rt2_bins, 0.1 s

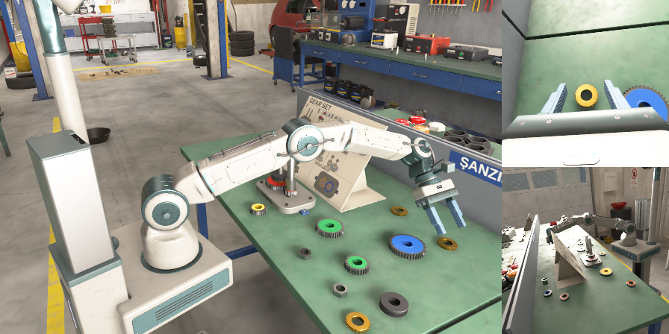R 658 -456 62, -17 -68 -71, -97 25 -1, 64. Base. Camera -276 -767 644, 56 70 -43, 77 -63 -2

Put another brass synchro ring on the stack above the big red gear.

0 128 128 121 128 128 128 105 128 128 128
